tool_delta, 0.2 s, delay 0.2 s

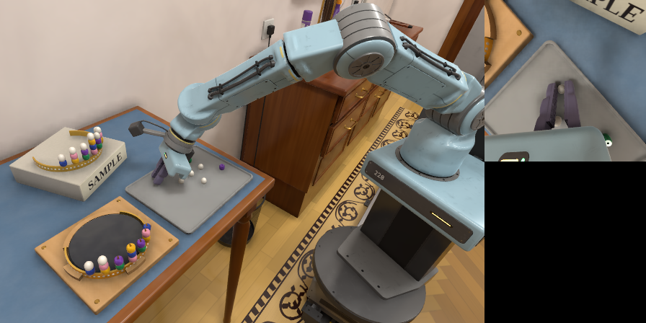R -148 485 549, -48 85 -20, -40 0 92, 12. Camera 1289, 6 61 79, 99 -10 0

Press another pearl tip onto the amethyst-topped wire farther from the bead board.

R509495490500500500495
